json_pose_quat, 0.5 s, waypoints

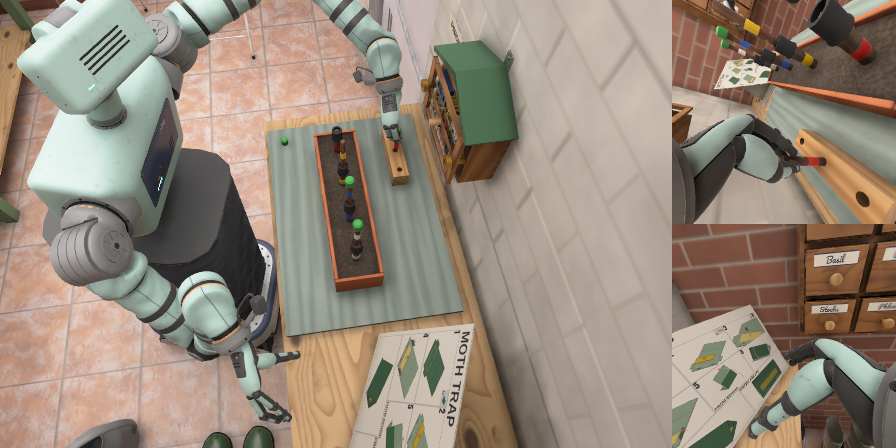R 430 -412 1044, 75 -2 -66, -4 -100 -2, 81, tips 13 -10 103, 18 89 104, 3 90 105. L 593 213 922, 34 -1 -94, -4 100 -3, 5, tips 13 -29 104, 20 -45 106, 5 -48 105. Base. Camera 531 -505 1857, -6 44 -90, 99 10 -2
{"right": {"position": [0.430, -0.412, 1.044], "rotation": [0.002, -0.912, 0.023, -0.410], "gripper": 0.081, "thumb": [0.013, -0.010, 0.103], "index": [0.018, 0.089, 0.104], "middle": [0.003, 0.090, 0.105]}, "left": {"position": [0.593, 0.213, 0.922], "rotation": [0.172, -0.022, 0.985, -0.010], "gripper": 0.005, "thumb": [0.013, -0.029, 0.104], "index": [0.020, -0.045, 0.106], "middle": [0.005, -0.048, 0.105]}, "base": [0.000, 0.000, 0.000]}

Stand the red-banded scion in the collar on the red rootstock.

{"right": {"position": [0.429, -0.412, 1.044]}, "left": {"position": [0.593, 0.213, 0.961], "gripper": 0.000, "thumb": [0.013, -0.041, 0.101], "index": [0.019, -0.042, 0.104], "middle": [0.005, -0.042, 0.103]}}
